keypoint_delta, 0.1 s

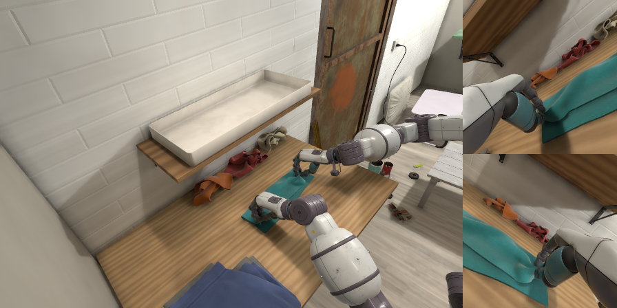R 227 802 855, -24 95 19, -72 -31 62, 2, tips 22 51 151, 31 73 155, 5 73 154. L 30 795 622, -29 95 15, 71 32 -63, 0, tips 22 -53 151, 30 -72 155, 6 -66 152. Base. Camera 844, -7 61 79, 99 11 0

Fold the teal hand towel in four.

R500501499499500502505503496t504527487i498479491m501492496 L501503499500500499500501499t503475488i499523490m500506497 B500500500
